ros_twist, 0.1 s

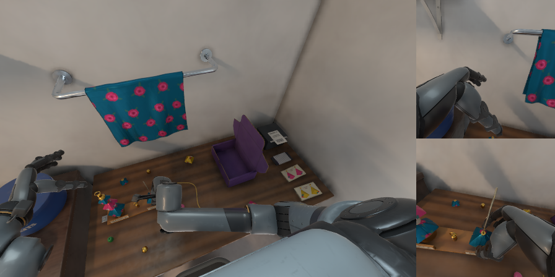R 453 88 834, -1 42 -91, 97 -23 -11, 27, tips 17 16 123, 26 76 125, 6 44 68, -13 41 60. L 489 267 1076, 57 -54 -62, -81 -48 -32, 96, tips 17 13 122, 29 -106 123, 6 -107 125, -18 -107 121. Base. Camera 124 -26 1492, 62 -22 -75, -33 -94 0

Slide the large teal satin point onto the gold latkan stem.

right_twist: {linear: {x: 0.000, y: 0.000, z: 0.000}, angular: {x: 0.00, y: 0.00, z: 0.00}}
right_gripper: {position: 0.029}
right_thumb: {thumb_x: 0.001, thumb_y: -0.014, thumb_z: 0.001}
right_index: {index_x: 0.000, index_y: 0.015, index_z: 0.002}
right_middle: {middle_x: 0.000, middle_y: 0.000, middle_z: 0.000}
right_ring: {ring_x: 0.000, ring_y: 0.000, ring_z: 0.000}
left_twist: {linear: {x: 0.000, y: 0.000, z: 0.000}, angular: {x: 0.00, y: 0.00, z: 0.00}}
left_gripper: {position: 0.096}
left_thumb: {thumb_x: 0.000, thumb_y: 0.000, thumb_z: 0.000}
left_index: {index_x: 0.000, index_y: 0.000, index_z: 0.000}
left_middle: {middle_x: 0.000, middle_y: 0.000, middle_z: 0.000}
left_ring: {ring_x: 0.000, ring_y: 0.000, ring_z: 0.000}
cmd_vel: {linear: {x: 0.000, y: 0.000}, angular: {z: 0.00}}
